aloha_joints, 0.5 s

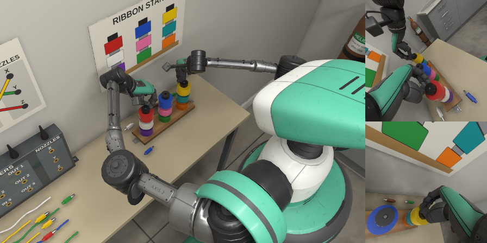R joints 60 41 -63 101 30 -93 80, 550 -190 166, 1 0 -100, 86 -52 1, 0, tips 28 49 118, 23 58 124, 7 63 126, -10 43 56, -22 42 51. L joints 73 17 -68 58 99 -75 -64, 546 1 165, 0 0 -100, 14 99 0, 0, tips 4 -53 115, 24 -63 125, 6 -59 124, -10 -43 56, -22 -41 51. Torso joints 363. Base. Camera -38 485 1081, 39 -46 -80, -71 -70 7
[1.269, 0.296, -1.195, 1.015, 1.735, -1.315, -1.121, 0.00, 0.004, -0.053, 0.115, 0.024, -0.063, 0.125, 0.006, -0.059, 0.124, -0.010, -0.043, 0.056, -0.022, -0.041, 0.051, 1.042, 0.708, -1.098, 1.759, 0.525, -1.622, 1.396, 0.00, 0.028, 0.049, 0.118, 0.023, 0.058, 0.124, 0.007, 0.063, 0.126, -0.010, 0.043, 0.056, -0.022, 0.042, 0.051, 0.363, 0.000, 0.000, 0.000]

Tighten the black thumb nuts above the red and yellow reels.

[1.266, 0.308, -1.196, 1.017, 1.735, -1.323, -1.123, 0.57, 0.015, -0.006, 0.124, 0.023, -0.078, 0.125, 0.006, -0.077, 0.125, -0.010, -0.041, 0.065, -0.021, -0.039, 0.059, 1.040, 0.707, -1.103, 1.757, 0.528, -1.635, 1.393, 0.57, 0.014, 0.006, 0.124, 0.023, 0.077, 0.126, 0.006, 0.078, 0.125, -0.010, 0.040, 0.065, -0.021, 0.040, 0.058, 0.363, -0.001, 0.000, 0.000]
